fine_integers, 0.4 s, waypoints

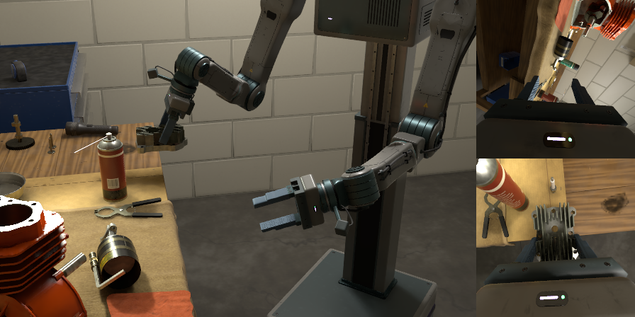R 523 -390 119, 30 -31 -90, -72 -70 0, 73. L 725 50 102, 61 -75 -26, 38 -1 93, 66. Camera 1632 598 709, -76 -51 -41, -56 83 -1
52344,-38962,11929,26790,-11337,5989,7261,72535,5001,10173,16280,8604,2740,6644

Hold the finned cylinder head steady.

63256,-23925,12953,25790,-12993,5812,6257,75015,-5815,12115,15558,4843,3889,6644
